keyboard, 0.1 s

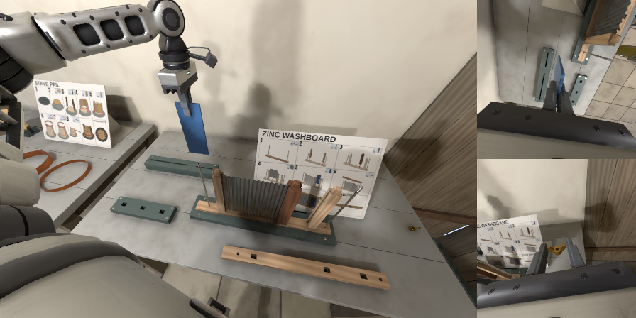R 579 251 160, -2 41 91, 100 0 2, 35. L -149 232 439, 0 100 1, -19 1 -98, 4. Base. Head 24 45. Camera 583, 0 70 71, 100 0 0

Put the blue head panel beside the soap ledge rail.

R> x10 L> d5 r19 s9 x4
